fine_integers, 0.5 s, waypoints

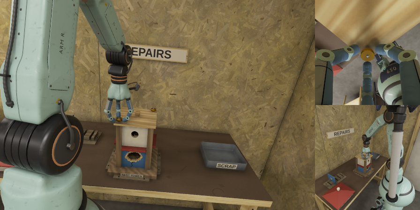R 335 -76 270, 0 0 -100, -96 -29 0, 33, tips 0 -24 146, 21 12 147, -22 12 146. Base. Camera -339 -224 610, 93 -1 -37, 3 -100 9
33452,-7608,27015,25216,-18720,42,3296,0,-2444,14620,2111,1209,14670,-2156,1201,14618,0,0,0

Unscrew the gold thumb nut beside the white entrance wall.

33461,-7619,27015,22229,-22185,39,2120,0,-1858,14670,1417,796,14633,-1637,939,14622,4,0,0
